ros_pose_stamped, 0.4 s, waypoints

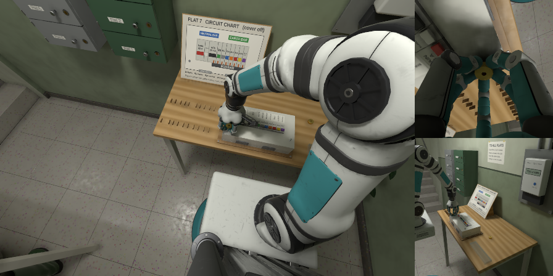R 404 198 94, 0 0 -100, -18 98 0, 18, tips 0 -17 146, 17 -6 146, 11 14 146, -10 14 146, -17 -6 146. Base. Camera 3 202 760, 43 10 -90, 23 -97 0
pose: {position: {x: 0.4043, y: 0.1976, z: 0.0937}, orientation: {x: -0.088, y: 0.996, z: 0.002, w: 0.001}}
gripper: {position: 0.0183}
thumb: {thumb_x: 0.0000, thumb_y: -0.0169, thumb_z: 0.1455}
index: {index_x: 0.0172, index_y: -0.0056, index_z: 0.1456}
middle: {middle_x: 0.0107, middle_y: 0.0135, middle_z: 0.1459}
ring: {ring_x: -0.0101, ring_y: 0.0140, ring_z: 0.1456}
little: {little_x: -0.0167, little_y: -0.0057, little_z: 0.1459}
base: {forward: 0.0000, left: 0.0000, turn_left: 0.000}

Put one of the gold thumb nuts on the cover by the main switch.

pose: {position: {x: 0.4036, y: 0.1970, z: 0.0934}, orientation: {x: 0.257, y: 0.966, z: 0.001, w: 0.001}}
gripper: {position: 0.0028}
thumb: {thumb_x: 0.0000, thumb_y: 0.0049, thumb_z: 0.1306}
index: {index_x: -0.0107, index_y: 0.0023, index_z: 0.1257}
middle: {middle_x: -0.0073, middle_y: -0.0095, middle_z: 0.1259}
ring: {ring_x: 0.0078, ring_y: -0.0079, ring_z: 0.1257}
little: {little_x: 0.0132, little_y: -0.0008, little_z: 0.1240}
base: {forward: 0.0000, left: 0.0001, turn_left: 0.000}
